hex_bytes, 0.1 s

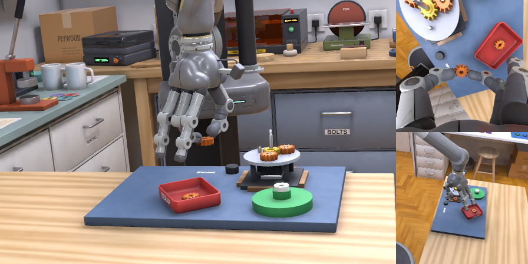R -15 335 1262, 0 100 0, -65 0 -76, 25, tips 0 -26 158, 30 105 172, 0 22 160, -30 95 176. Camera 445, -2 25 97, 100 8 0

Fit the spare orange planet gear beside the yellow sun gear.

8D77497BC80A802842EE48008008008008147F9800800800800800800
